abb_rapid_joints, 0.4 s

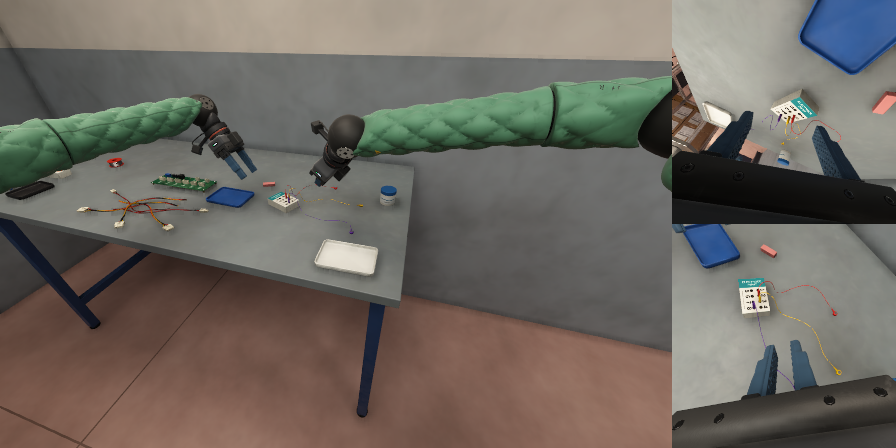R joints 107 22 -105 104 -111 51 31, 821 145 142, 53 39 -75, 80 -52 30, 18. L joints 99 54 -99 75 131 -85 -65, 879 393 123, -13 -57 -81, 98 4 -19, 74. Torso joints 541. Camera 151 16 476, 80 11 -58, 13 -99 0
T_ROB_R: MoveAbsJ [107.4,22.1,-104.8,103.9,-111.4,51.0,30.8], vmax, fine, tool0;
T_ROB_R: g_MoveTo 17.7;
T_ROB_L: MoveAbsJ [99.4,53.6,-99.2,75.5,130.7,-84.7,-65.1], vmax, fine, tool0;
T_ROB_L: g_MoveTo 74.0;
Set_torso [541.1];

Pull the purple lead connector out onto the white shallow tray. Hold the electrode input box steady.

T_ROB_R: MoveAbsJ [101.8,12.9,-102.8,101.9,-128.7,64.8,72.2], vmax, fine, tool0;
T_ROB_L: MoveAbsJ [94.0,46.3,-97.0,64.2,135.8,-92.5,-90.3], vmax, fine, tool0;
